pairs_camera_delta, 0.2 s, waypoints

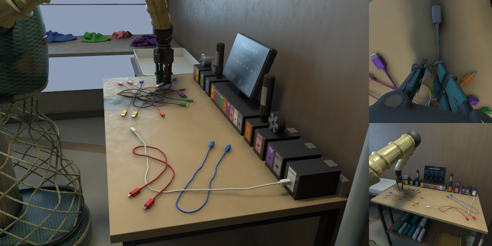R -97 -202 1560, -2 90 43, 83 26 -50, 26. Base. Camera 523, 2 -90 -43

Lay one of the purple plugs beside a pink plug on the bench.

position x=-5 y=-27 z=-15 rotation rx=-0.1 ry=+2.7 rz=+1.3 grip=+9 | base forward=+0 left=+0 turn_left=+0.0
